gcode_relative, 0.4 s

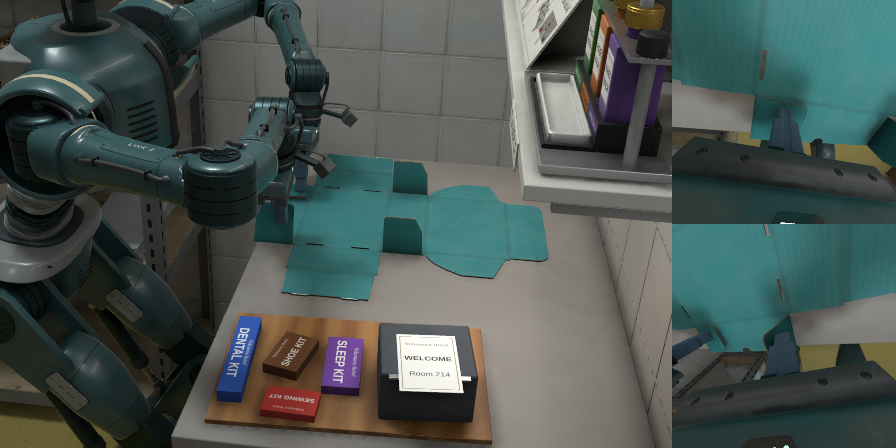R 336 1 857, 0 28 -96, -1 -96 -28, 0. L 336 197 820, -1 -17 -99, 1 -99 17, 0. Base. Camera 586 -1295 1555, -11 87 -48, 99 13 2

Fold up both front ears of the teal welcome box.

T1 G91 G1 X0.4 Y38.6 Z-40.3 A-5.6 B0.2 C0.0 S0.2
